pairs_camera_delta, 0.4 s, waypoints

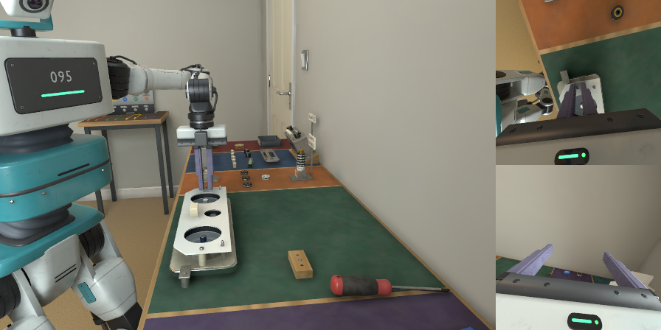R -208 -187 285, 100 2 7, 6 18 -98, 128. L -117 56 947, 3 96 29, 100 -3 2, 14. Base. Camera 395, -3 -96 -29

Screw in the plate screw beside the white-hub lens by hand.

L: position x=+0 y=+0 z=+0 rotation rx=-1.4 ry=-48.9 rz=-15.1 | base forward=+0 left=+0 turn_left=+0.0
